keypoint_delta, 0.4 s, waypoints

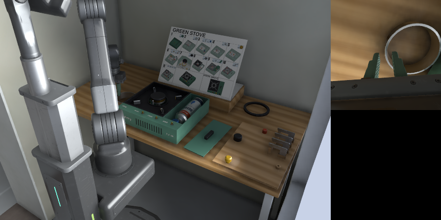R -266 776 1354, 0 100 0, 97 0 -25, 24. Base. Camera 829, -1 55 84, 100 1 0

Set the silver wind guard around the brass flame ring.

R500527500
